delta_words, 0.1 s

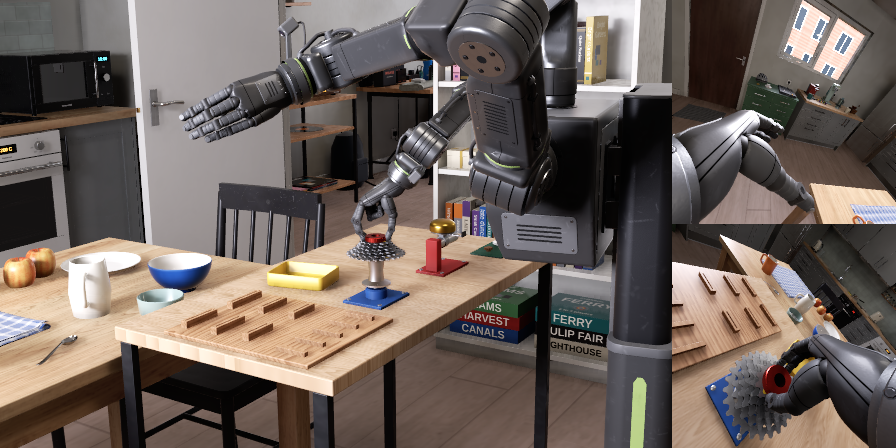R 68 442 1763, 0 100 -1, -97 0 22, 35, tips 13 16 104, 21 64 105, 6 64 105, -8 35 48, -18 34 43. L -183 143 1277, -83 45 34, 38 0 93, 81, tips 13 10 103, 18 -89 104, 3 -89 105, -11 -90 102, -24 -88 86. Base. Camera 567, -1 23 97, 100 3 0

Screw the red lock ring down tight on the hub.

R left 1 near 2 cw 25 close 15t501514497i498491498m500491498r499501499l500500500 L right 0 B500500500
